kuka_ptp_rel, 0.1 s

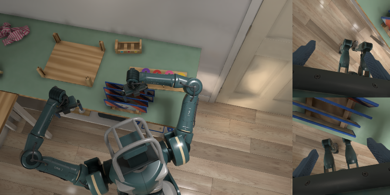R joints 125 33 -96 100 -59 98 -112, 402 -111 225, 0 0 -100, 0 -100 0, 110. L joints 147 45 -122 96 -51 99 -138, 413 249 267, 0 0 -100, 0 -100 0, 110. Torso joints 251. Base. Camera -260 25 1601, 41 -12 -90, -34 -94 -3

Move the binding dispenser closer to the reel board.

R: PTP_REL {A1 -0.03, A2 -0.01, A3 -0.02, A4 -0.05, A5 -0.02, A6 0.00, A7 -0.05}
L: PTP_REL {A1 -0.05, A2 -0.04, A3 -0.01, A4 -0.06, A5 0.00, A6 -0.01, A7 -0.03}
SET_base({forward 24.3, left 8.7, turn_left 2.48})
